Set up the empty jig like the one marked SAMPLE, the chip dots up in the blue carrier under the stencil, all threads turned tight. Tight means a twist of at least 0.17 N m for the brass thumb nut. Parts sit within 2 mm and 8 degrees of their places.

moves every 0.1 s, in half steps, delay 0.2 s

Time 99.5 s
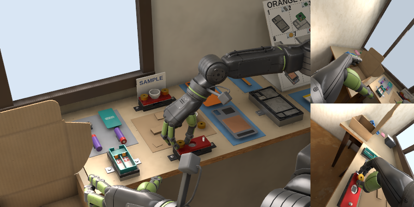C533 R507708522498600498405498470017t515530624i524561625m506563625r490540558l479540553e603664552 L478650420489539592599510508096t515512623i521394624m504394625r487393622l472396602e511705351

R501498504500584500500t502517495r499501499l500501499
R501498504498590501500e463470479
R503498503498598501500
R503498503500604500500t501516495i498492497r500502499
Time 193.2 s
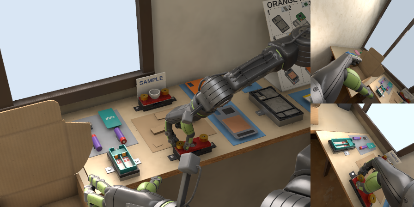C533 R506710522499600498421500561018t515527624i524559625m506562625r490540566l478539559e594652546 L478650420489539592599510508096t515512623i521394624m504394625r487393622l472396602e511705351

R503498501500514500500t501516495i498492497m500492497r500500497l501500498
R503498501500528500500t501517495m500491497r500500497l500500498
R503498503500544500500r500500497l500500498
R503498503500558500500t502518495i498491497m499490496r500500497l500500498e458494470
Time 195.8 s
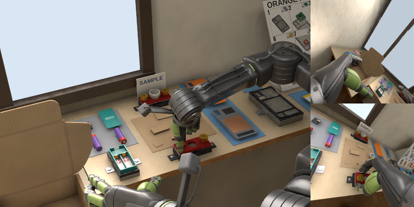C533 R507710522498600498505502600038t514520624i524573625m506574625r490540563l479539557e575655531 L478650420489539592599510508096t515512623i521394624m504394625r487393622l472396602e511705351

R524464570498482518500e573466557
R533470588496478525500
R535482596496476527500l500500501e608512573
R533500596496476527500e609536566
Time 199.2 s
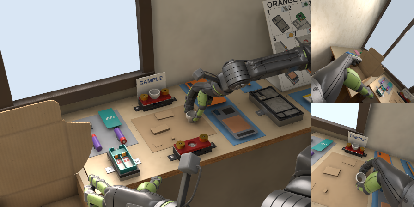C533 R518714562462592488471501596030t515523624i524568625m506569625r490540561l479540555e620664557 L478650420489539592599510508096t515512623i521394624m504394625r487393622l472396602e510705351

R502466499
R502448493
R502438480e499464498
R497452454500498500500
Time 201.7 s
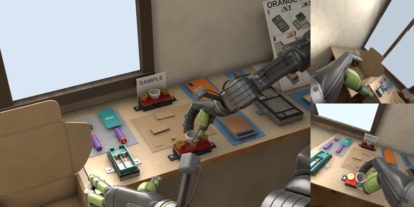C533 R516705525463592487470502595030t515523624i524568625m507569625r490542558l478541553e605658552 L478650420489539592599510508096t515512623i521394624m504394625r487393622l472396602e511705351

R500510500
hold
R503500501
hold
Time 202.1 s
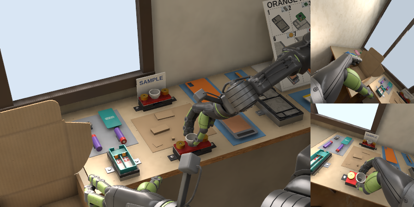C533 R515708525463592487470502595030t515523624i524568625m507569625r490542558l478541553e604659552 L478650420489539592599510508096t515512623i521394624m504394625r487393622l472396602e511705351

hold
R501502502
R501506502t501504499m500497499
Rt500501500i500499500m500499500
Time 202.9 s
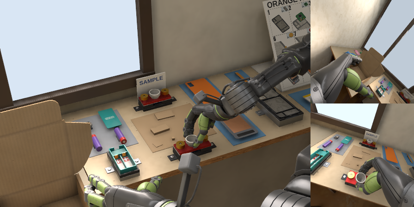C533 R515709525463592487470502595032t515521624i524568626m507570625r490542558l478541553e604659552 L478650420489539592599510508096t515512623i521394624m504394625r487393622l472396602e511705351

Rt500499500r500500504
Rl501498503
R502496499r500500502l501498503
R502484499r500500502l501499503
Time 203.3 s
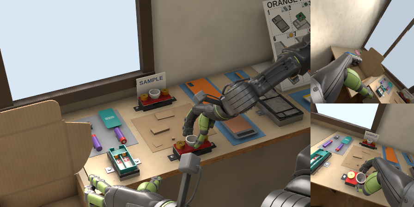C533 R515709525463592487470502595042t515518624i524575626m507575625r490542560l478541554e604659552 L478650420489539592599510508096t515512623i521394624m504394625r487393622l472396602e511705351

R504468501t500494500i500506500m500506500r500500502
R512452498t500493500i500507500m500507500r500500502l500500502
R521440493e510460499
R532428489r500499501
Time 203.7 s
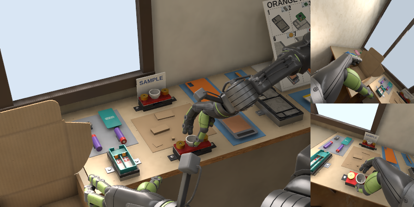C533 R516706525463592487470502595044t515517624i524577626m507577625r490542563l479539558e605658552 L478650420489539592599510508096t515512623i521394624m504394625r487393622l472396602e511705351

R540422486r500499501
R539430484
R531444487r500499501
R523460492499500498500
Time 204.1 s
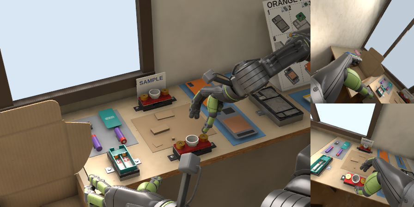C533 R523689522462592487469501595055t515512624i524582625m507582625r490541565l478539559e610648552 L478650420489539592599510508096t515512623i521394624m504394625r487393622l472396602e511705351

R515474495
R508486499
hold
hold
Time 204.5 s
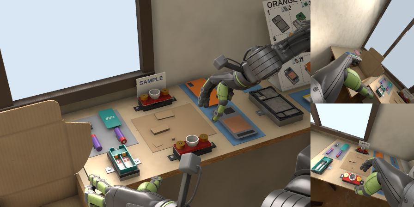C533 R527682520463592487469502595055t515511624i524582625m507582625r490540566l478539559e612644552 L478650420489539592599510508096t515512623i521394624m504394625r487393622l472396602e511705351

hold
hold
hold
hold
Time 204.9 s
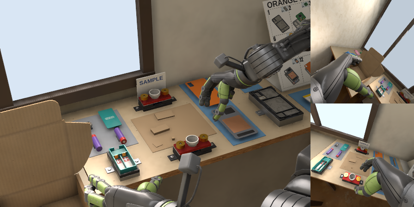C533 R527681520463592487469502595055t515511624i524582625m507582625r490540566l478539559e612644552 L478650420489539592599510508096t515512623i521394624m504394625r487393622l472396602e511705351

hold
hold
hold
hold
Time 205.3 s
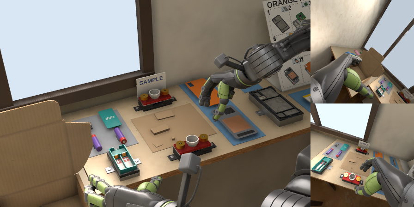C533 R527682520463592487469502595055t515511624i524582625m507582625r490540566l478539559e612644552 L478650420489539592599510508096t515512623i521394624m504394625r487393622l472396602e511705351

done
